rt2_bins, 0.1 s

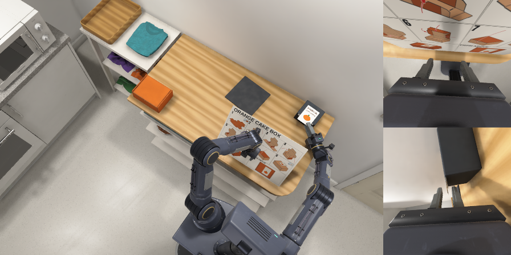R 787 -28 76, 65 76 -5, -9 1 -100, 22. L 421 165 136, 0 0 -100, 0 -100 0, 67. Base. Camera -127 106 1671, 31 22 -93, 58 -81 0

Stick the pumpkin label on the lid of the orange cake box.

0 128 128 128 128 128 128 203 128 128 128 128 128 128 101 128 128 128
